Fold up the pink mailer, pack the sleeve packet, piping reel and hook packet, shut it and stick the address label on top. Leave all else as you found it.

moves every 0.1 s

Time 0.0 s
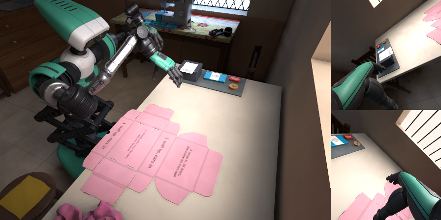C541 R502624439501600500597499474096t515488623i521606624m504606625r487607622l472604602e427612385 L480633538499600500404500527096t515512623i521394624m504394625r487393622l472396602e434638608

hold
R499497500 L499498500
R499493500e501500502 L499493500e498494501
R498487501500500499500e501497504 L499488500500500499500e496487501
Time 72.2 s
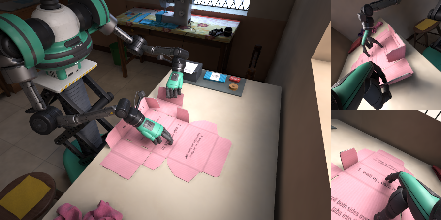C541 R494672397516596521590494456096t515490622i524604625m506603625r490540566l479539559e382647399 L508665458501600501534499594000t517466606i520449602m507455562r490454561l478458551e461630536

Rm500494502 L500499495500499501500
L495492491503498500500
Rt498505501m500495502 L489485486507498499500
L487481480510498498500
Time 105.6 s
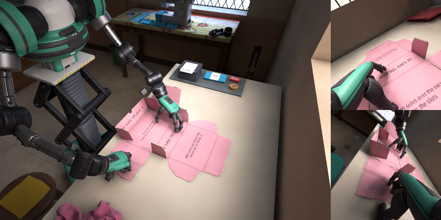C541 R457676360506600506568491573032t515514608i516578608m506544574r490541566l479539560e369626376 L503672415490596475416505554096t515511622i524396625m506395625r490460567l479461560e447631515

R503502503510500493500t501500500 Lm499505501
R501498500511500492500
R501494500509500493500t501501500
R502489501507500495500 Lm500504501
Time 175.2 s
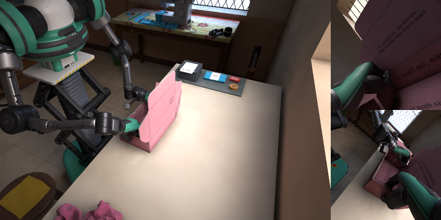C541 R465666391509600502551494586003t515538623i522556624m506556624r490543556l478542551e372629382 L507664432569569480433572519000t535435602i521458563m506461564r490462559l478463555e440634529

hold
hold
hold
R502518499 Lm499500505
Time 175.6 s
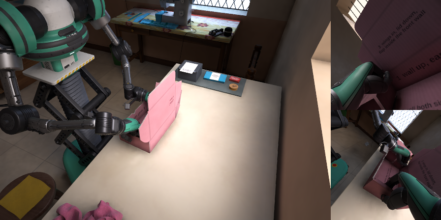C541 R465666391509600501551494586003t515538623i522556624m506556624r490543556l478542551e372629381 L507664432569569480433572519000t535435602i521458563m506461564r490462559l478463555e440634529

R502519499t503523490i499492497m499491496
Rt501508498i500497499m500497499
R502519499t500499500i500501500m500501500
Ri500502500
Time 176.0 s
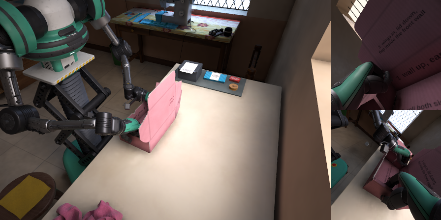C541 R465666391509600501551494586006t515535624i522556624m506556624r490543554l478542551e372629382 L507664432569569480433572519000t535435602i521458563m505460564r490462559l478463555e440634529

Rt500500499i500503500m500503500
Rt500500499i500503500m500503500
Rt500496500i500506501m500506501l500500501 Lm501500505
Rt500493500i501507501m500507501r500498507
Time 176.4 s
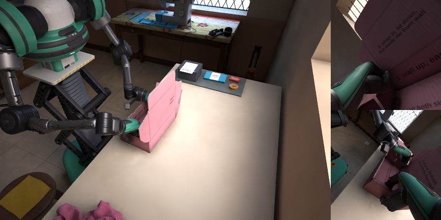C541 R466667391510599501551494586014t515532624i522560624m506561624r490543554l478542551e372629382 L507665432569569480433572519000t535435602i521458563m505460563r490462559l478463555e440634529

Rt500493500i501506501m500506501r500496509l501498505 Lm501500504
Rt500496501r500498514l501498506
Ri501502501m500502501l501498505
Rr499500512l500500503
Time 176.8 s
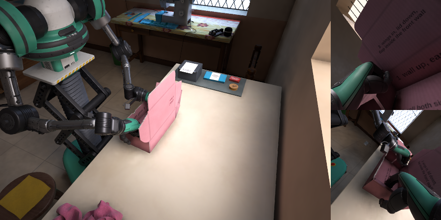C541 R466666391511599501551494586026t515525624i523566625m506567625r490540559l478540557e371629382 L507665432569570481433572519000t535435602i521458563m506460563r490462559l478463555e440634529

Rt500501500r499501511 Lm499501505
Rr500501512l501500502
Rr500501512l501500501
Rr500502513
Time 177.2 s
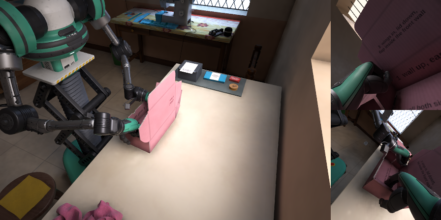C541 R465666391512599501551493586026t515526625i524567626m506567625r490538562l479539559e371630382 L507665432569569480433572519000t535435602i521458563m505460563r490462559l478463555e440634529

Rr499503513l500500501
R502519499r499504513
Rr499505513
Rr499506513 Lm501501504
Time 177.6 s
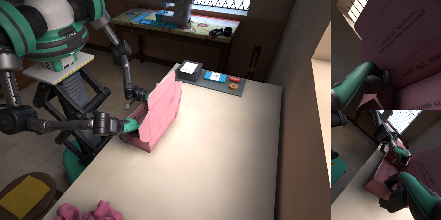C541 R465666390512599501552492585026t515526625i524567626m506567625r490538564l478539560e370630382 L507664432569569480433572519000t535435602i521458563m505460563r490462559l478463555e440634529

hold
Rr500506512 L507514500
R503517501r500506512 L508506498499499496500
R503516501 L507494497499499498500
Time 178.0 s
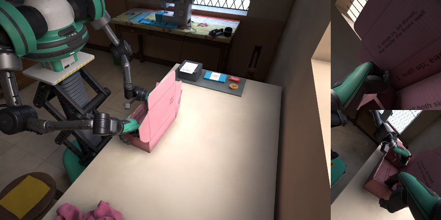C541 R465666390512599501552492585026t515526625i524567626m506567625r491540566l478540560e370630382 L507664432568570481432571520000t535435602i521458563m506461565r490462559l478463555e440634529

L501479500500498502500m500501504
R501516500 L492468504501500506500m500500499e503497511
L487471508503505509500m500499497e506493521
L488479510505511509500
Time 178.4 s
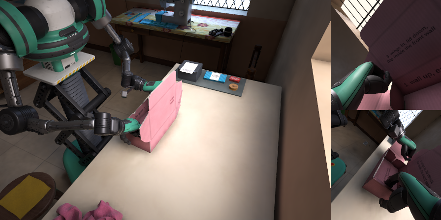C541 R466666390511599501551493585026t515526625i524567626m506567625r490541567l478540560e371630382 L503652434560578481426563525000t535435602i521458563m506460565r490462559l478463555e442633534

L491485510505515508500
L492488509505517507500
Rr499503510 L493489508504518507500
L493489509504517507500
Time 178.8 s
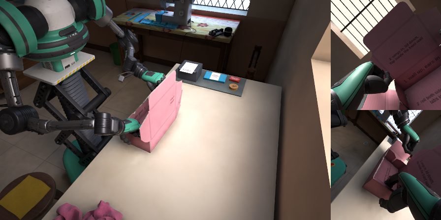C541 R466666390511599501551493585026t515526625i524567626m506567625r490541567l478540560e371629382 L498647439546585473430553547000t535435602i521458563m506460564r490462559l478463555e446626547

Rr499502510 L493489509505517507500
Rr499502510 L493489509505518508500
L495490510505517508500
Rr499501510 L498491511505517508500
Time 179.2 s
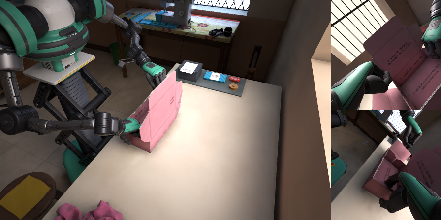C541 R466666390511599501552493585026t515526625i524567626m506567625r490541567l478539560e371629382 L493642443530591470440542567000t535435602i521458563m506460564r490462559l478463555e453614558

L500492511505518506500
Rr500501509 L501492512505518505500
Rr500501509 L503493514505518503500
R499516500 L505494515506518502500
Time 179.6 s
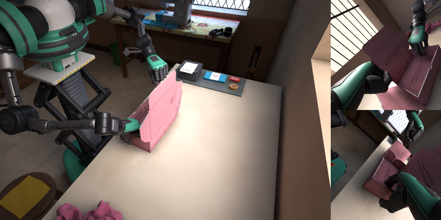C541 R466666391511599501551493585026t515526625i524567626m506567625r489540566l478539560e371629382 L493638449518594471458534584000t535435602i521458563m506460564r490462559l478463555e458600566

Rr500500508 L508495516506518502500
L509495517506518501500
L510495517505519501500
L509495517505519502500
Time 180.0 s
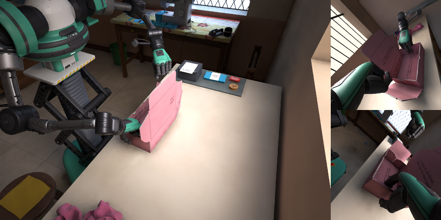C541 R466666391511599501551493586026t515526625i524567626m506567625r490540566l478539560e371629382 L496636457510596475483527595000t535435602i521458563m506460564r490462559l478463555e460588571

Rr501500508 L509495516506518501500
L507495514506517501500
Rr500501507 L505497508503512501500
L502500502501505501500
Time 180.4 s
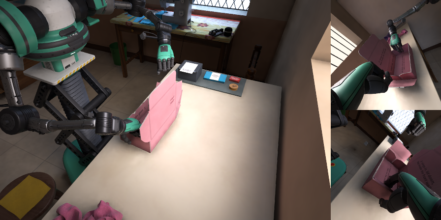C541 R466666391511599501551493586026t515526625i524567626m506567625r490539566l478539560e371629382 L497633463505598479502521598000t535435602i521458563m506460564r490462559l478463555e461586571

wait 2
Rr500501507
hold
L502501498
L502501497
Rr500501506
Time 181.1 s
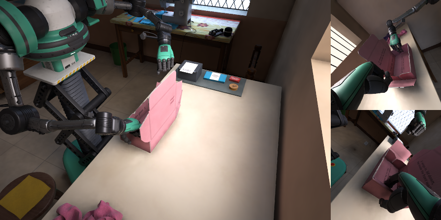C541 R466666391511599501551493586026t515526625i524567626m506567625r490539566l478539560e371629382 L497634463505598479502521598000t535435602i521458563m506460564r490462559l478463555e461586571

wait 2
Lt499501501i500502504
Rr499501507 Lt499512511i499506525m499501512r500500501
Lt497538522i501488552m499490539r500500502l501500501
Lt487559520i504450557m500459556r500499503l501499502
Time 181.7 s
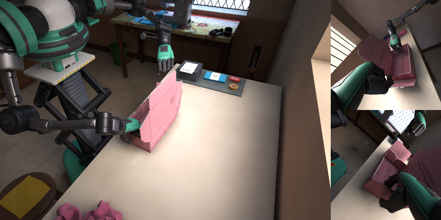C541 R466666391511599501551493586026t515526625i524567626m506567625r490539565l478540560e371629382 L497634463505598479502521598000t535450615i520464590m505461581r490462559l478463555e461586571

Lt485554511i506432535m501436545r500498506l501499503
Lt486542499i502449507m501445520l501500502
Lt491522496l501500502
Li499493498m500490499
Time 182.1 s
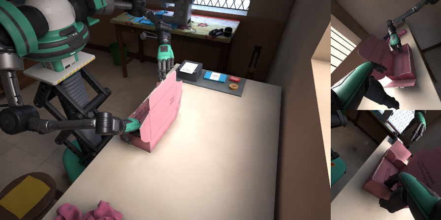C541 R466666391511599501551493586026t515526625i524567626m506567625r490539565l478539560e371629382 L497634463505598479502521598096t518509624i524397625m506397626r490461565l479462558e461586571

Lr500499501l500499501
Rr500502506 Lt499501500
Ll500499501
L505505503498503501500t499490501i500506501m500506500
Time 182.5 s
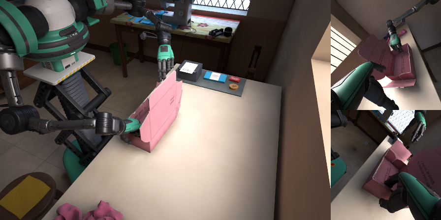C541 R466666391511599501551493586026t515526625i524567626m506567625r490540565l478539560e371629382 L497634463505598479503521598096t515512623i524394624m506394625r490460566l479461559e461586571

Rr500501507 L512512510493507502500i500511501m500511500
L517517516489510502500t500492501i500512501m500512500
L519519518487511502500t500494500i500505500m500505500
Rr500500507 L518519517487512502500t500497500i499500500
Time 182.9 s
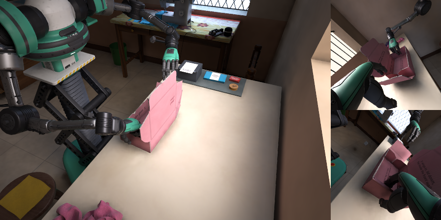C541 R466666391511599501551493586026t515526625i524567626m506567625r490540565l478539560e371629382 L504640469497593463515537591079t515500624i524406626m506406625r490460566l479461560e459590571

L517518516487512502500t500491501i500502500m500502500r500500499l500500499e502516490
L514521512489510502500t500499500i500502500r500501500l501500500
L509527505492507501500t500495500r500500499
L504533498494505501500t500503500r500500501l500500501
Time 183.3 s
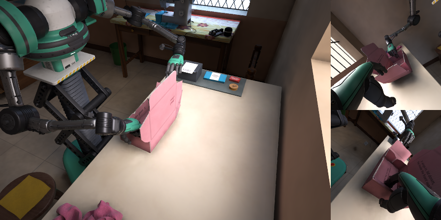C541 R466666391511599501551493586026t515526625i524567626m506567625r490540565l478539560e371629382 L508650473490586450526551582073t515496625i524408625m506407625r490460566l479461559e460598566

Rr499500508 L501535494496504501500
L498527490498502501500t500503500
L496514487499501501500
L494504483r500500499
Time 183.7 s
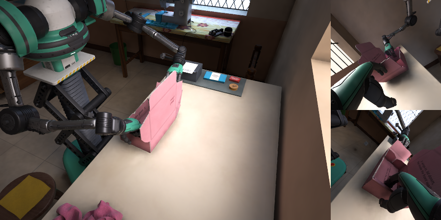C541 R466666391511599501551493586026t515526625i524567626m506567625r490540565l478539560e371629382 L506658469487583446528555579076t515499625i524408625m506408625r490460567l479461560e460605560

L492500479499501500500t501494500i500504500m500504500r500500498l500500499
L491499477498502500500t501484500i500508500m500508499r500500497l501500497e503502494
Rr500500507 L491499476498503501500t501471498i499514500m500515498r500500497
L493499479499502501500t501478498i499512500r500500497l501499497
